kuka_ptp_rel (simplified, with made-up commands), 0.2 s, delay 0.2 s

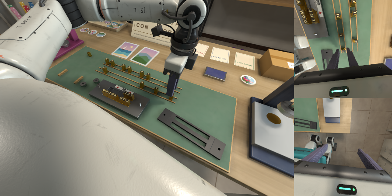R joints 169 70 -124 117 -49 115 -131, 270 -336 1039, 0 0 -100, 0 -100 0, 128. L joints 99 37 -92 106 -82 91 -14, 435 140 827, 0 0 -100, 99 13 0, 30. Torso joints 216. Base. Head 35 53. Camera 131 43 1177, 49 35 -80, 58 -82 0

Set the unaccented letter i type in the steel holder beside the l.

R: PTP_REL {A1 0.08, A2 -0.25, A3 0.10, A4 -0.39, A5 0.19, A6 0.18, A7 -0.11}
L: PTP_REL {A1 -0.42, A2 -0.08, A3 -1.59, A4 0.04, A5 -0.82, A6 -1.68, A7 -0.02}
SET_torso({t1 -2.3})
